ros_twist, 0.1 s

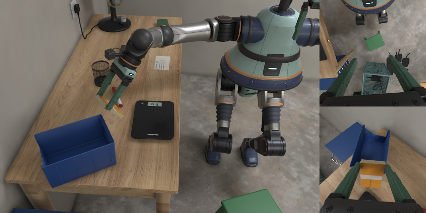R 527 -654 235, 36 -51 -78, -80 -60 2, 61. L 348 -2 397, 0 0 -100, 0 100 0, 80. Camera 1198 -436 843, -73 -4 -68, -7 100 1

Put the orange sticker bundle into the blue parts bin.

right_twist: {linear: {x: 0.121, y: -0.169, z: 0.008}, angular: {x: -0.42, y: -0.23, z: -0.38}}
right_gripper: {position: 0.052}
left_twist: {linear: {x: 0.000, y: 0.000, z: 0.000}, angular: {x: 0.00, y: 0.00, z: 0.00}}
left_gripper: {position: 0.080}
